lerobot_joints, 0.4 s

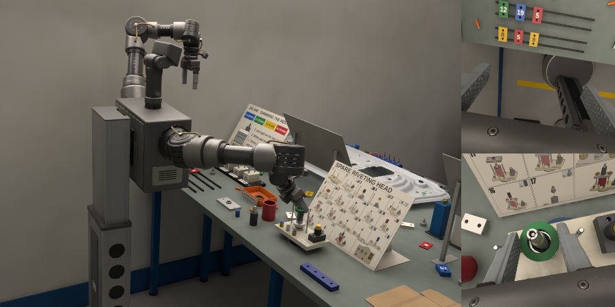R joints 106 58 -118 128 -53 -37 -34, 541 -339 132, 64 4 -77, 6 -100 0, 44. L joints -7 147 25 102 -84 57 122, 389 419 462, 0 0 -100, 0 -100 0, 110. Torso joints 747. Base. Camera -649 -1840 961, 47 82 -32, 88 -47 7
{"right_j1.pos": 106.3, "right_j2.pos": 58.4, "right_j3.pos": -118.1, "right_j4.pos": 128.2, "right_j5.pos": -53.0, "right_j6.pos": -37.0, "right_j7.pos": -33.6, "right_grip.pos": 40, "left_j1.pos": -7.2, "left_j2.pos": 146.8, "left_j3.pos": 24.9, "left_j4.pos": 101.8, "left_j5.pos": -83.8, "left_j6.pos": 56.7, "left_j7.pos": 122.5, "left_grip.pos": 100, "t1.pos": 747.0, "forward.pos": 0.0, "left.pos": 0.0, "turn_left.pos": 0.0}

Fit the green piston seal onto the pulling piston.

{"right_j1.pos": 105.9, "right_j2.pos": 58.3, "right_j3.pos": -119.4, "right_j4.pos": 127.8, "right_j5.pos": -51.1, "right_j6.pos": -37.9, "right_j7.pos": -34.7, "right_grip.pos": 34, "left_j1.pos": -7.2, "left_j2.pos": 146.7, "left_j3.pos": 24.9, "left_j4.pos": 102.0, "left_j5.pos": -83.7, "left_j6.pos": 56.6, "left_j7.pos": 122.7, "left_grip.pos": 100, "t1.pos": 747.9, "forward.pos": 0.0, "left.pos": 0.0, "turn_left.pos": 0.0}
